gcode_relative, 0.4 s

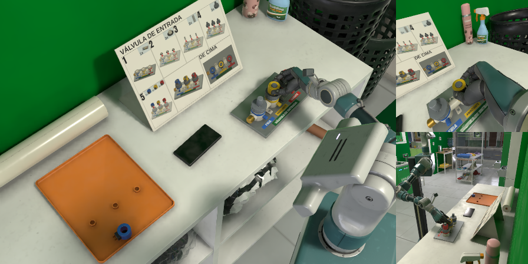R 316 -622 999, 71 21 -67, 31 -95 3, 17, tips 19 25 124, 17 68 125, 6 45 62, -10 43 56, -22 42 51. Base. Camera 147 392 2127, 23 -54 -81, -91 -41 1

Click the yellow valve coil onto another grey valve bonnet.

G91 G1 X0.5 Y0.0 Z-0.1 A-0.3 B-0.7 C0.1 S1.6
